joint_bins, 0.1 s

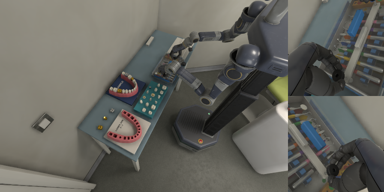R joints 69 39 -100 102 28 -57 17, 466 -157 74, 0 0 -100, 93 37 0, 18, tips 14 32 123, 24 65 125, 6 64 124, -10 41 58, -21 40 53. L joints -9 11 -2 95 18 -74 -30, 470 69 75, -1 1 -100, -76 65 1, 18, tips 16 -31 124, 23 -63 124, 6 -64 125, -10 -40 58, -21 -41 53. Torso joints 711. Base. Camera 253 869 1025, 24 -48 -84, -89 -45 0

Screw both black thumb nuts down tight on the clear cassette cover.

118 109 138 128 92 107 163 8 128 128 128 128 128 128 128 128 128 128 128 128 128 128 128 135 140 127 113 146 110 88 8 128 128 128 128 128 128 128 128 128 128 128 128 128 128 128 128 128 128 128
